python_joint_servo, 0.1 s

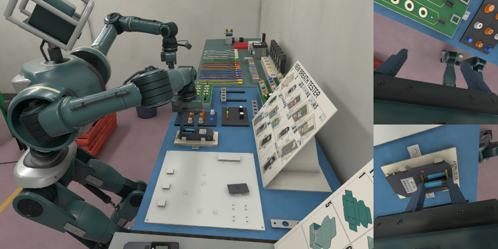R joints 106 7 -107 88 -73 76 -3, 441 28 48, 1 0 -100, -98 19 -1, 44. L joints -26 117 34 112 114 -86 35, 387 343 145, 0 0 -100, 0 -100 0, 110. Torso joints 271. Base. Camera 403 -881 567, 3 87 -49, 100 -6 -5
right.servo_j([1.857, 0.129, -1.874, 1.533, -1.276, 1.328, -0.057])
right.gripper.move(0.044)
left.servo_j([-0.459, 2.042, 0.597, 1.959, 1.992, -1.492, 0.614])
left.gripper.move(0.110)
torso.move(0.271)
base.move(0.000, 0.000, 0.000)

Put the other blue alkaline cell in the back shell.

right.servo_j([1.857, 0.126, -1.873, 1.535, -1.276, 1.327, -0.053])
right.gripper.move(0.041)
